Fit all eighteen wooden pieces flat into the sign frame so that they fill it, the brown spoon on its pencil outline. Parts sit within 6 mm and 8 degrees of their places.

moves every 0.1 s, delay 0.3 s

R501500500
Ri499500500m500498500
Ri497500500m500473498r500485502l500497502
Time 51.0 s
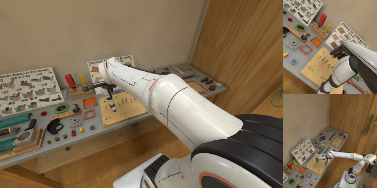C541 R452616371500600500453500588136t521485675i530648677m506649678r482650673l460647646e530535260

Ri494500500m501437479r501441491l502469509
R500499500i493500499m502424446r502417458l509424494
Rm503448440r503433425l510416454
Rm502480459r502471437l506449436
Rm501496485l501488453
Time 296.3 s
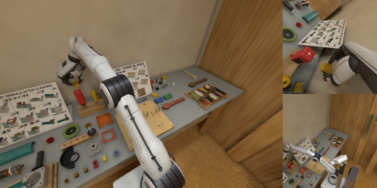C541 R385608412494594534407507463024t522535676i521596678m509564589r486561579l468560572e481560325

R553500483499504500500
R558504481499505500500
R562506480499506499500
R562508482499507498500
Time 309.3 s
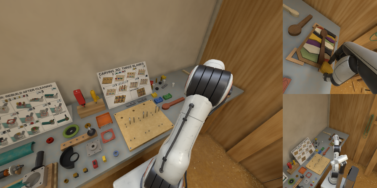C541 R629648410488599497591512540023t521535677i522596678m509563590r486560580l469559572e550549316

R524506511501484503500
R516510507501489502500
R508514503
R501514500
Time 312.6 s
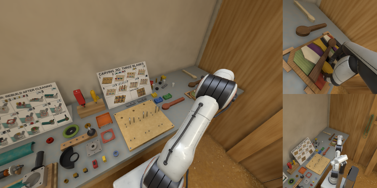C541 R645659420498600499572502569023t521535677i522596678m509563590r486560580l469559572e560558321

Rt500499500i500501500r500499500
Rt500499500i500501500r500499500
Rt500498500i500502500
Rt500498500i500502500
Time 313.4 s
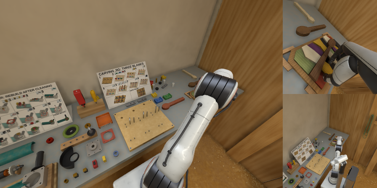C541 R644659419501600501572499569028t521532677i522599678m509563590r486559580l469559572e559557320

Rm499500508r500500504l501498507
Rm500500503r500500503l501499506
Rm500501503r500500503
Rr500500503
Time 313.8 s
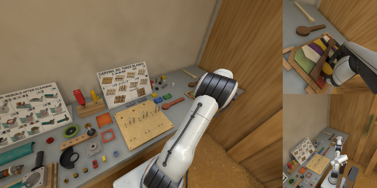C541 R644659419501600501572499569029t521531677i522601678m509561601r486557588l469557578e559557321

Rr500500503l500500501
R499498499m500500501r500500503
R499491499m500500501
R499482500
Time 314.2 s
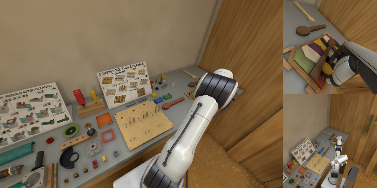C541 R644659419501600501572499569029t522531677i522601678m509562604r486557592l470556584e559557321

R500472500
R502466499500502500500t500498500i500503500
R513459498499509501500t500495500i500506500
R524458497499515501500
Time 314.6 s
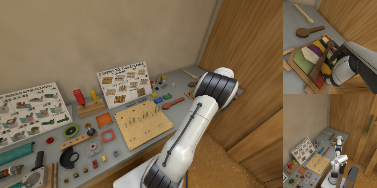C541 R644652419501600501572499569029t522531677i522601678m509561605r486557594l469556584e557555319

R528473497499517500500
R524491498499515500500
R513500499500509500500
R504500499500503499500
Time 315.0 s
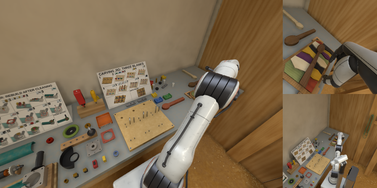C541 R653637418500600500584500554037t521526677i522607678m509562605r486557594l469556584e559556320

hold
hold
hold
hold
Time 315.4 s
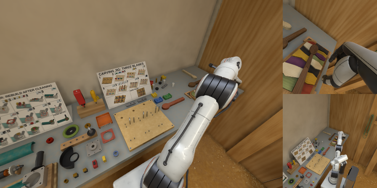C541 R656637418500600500588500548037t521526677i522607678m509562605r486557594l469556584e560558322

hold
hold
hold
hold
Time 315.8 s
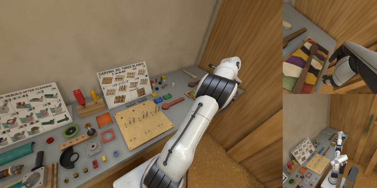C541 R656637418500600500588500548037t521526677i522607678m509562605r486557594l469556584e560558322

hold
hold
hold
hold
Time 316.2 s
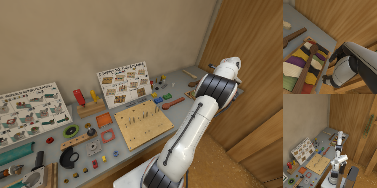C541 R656637418500600500588500548037t521526677i522607678m509562605r486557594l469556584e560558322

done
